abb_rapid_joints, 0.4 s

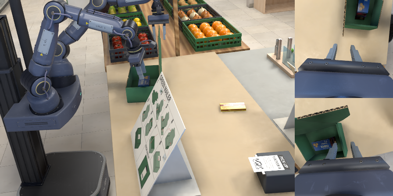R joints -43 37 -50 82 17 63 3, 542 -154 162, 16 13 -98, -16 -98 -16, 41. L joints 5 47 13 40 -12 94 -87, 618 221 198, 0 -31 -95, -100 0 0, 40. Torso joints 406. Base. Camera 689 -1698 859, -8 88 -47, 100 4 -9
T_ROB_R: MoveAbsJ [-42.7,36.7,-50.3,82.3,17.0,63.5,2.5], vmax, fine, tool0;
T_ROB_R: g_MoveTo 41.2;
T_ROB_L: MoveAbsJ [4.9,46.7,13.1,40.5,-11.6,93.6,-86.7], vmax, fine, tool0;
T_ROB_L: g_MoveTo 40.4;
Set_torso [406.0];
Set_base [0.0,0.0,0.0];

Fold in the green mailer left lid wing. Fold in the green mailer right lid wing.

T_ROB_R: MoveAbsJ [-30.8,34.2,-41.7,75.9,16.0,68.4,-30.9], vmax, fine, tool0;
T_ROB_L: MoveAbsJ [4.9,46.6,13.1,40.7,-11.6,93.6,-86.7], vmax, fine, tool0;
